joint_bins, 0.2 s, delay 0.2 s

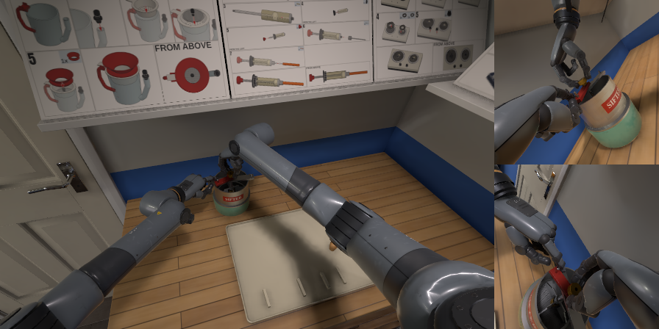R joints 44 27 -28 67 48 -59 -9, 740 -175 172, 0 0 -100, 85 53 0, 20, tips 16 30 123, 25 67 124, 6 65 124, -13 41 67. L joints 47 16 -56 59 52 -13 -5, 722 -72 120, 32 -34 -88, -61 64 -47, 0, tips 35 -77 94, 30 -110 121, 6 -40 65, -13 -37 60. Torso joints 839. Base. Camera 145 -27 744, 71 -25 -66, -33 -94 0

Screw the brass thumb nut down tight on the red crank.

125 129 128 134 124 130 139 7 129 138 126 128 124 127 128 124 127 128 128 125 127 128 129 129 126 127 129 0 128 128 128 128 128 128 128 128 128 128 128 128 128 128 128 128
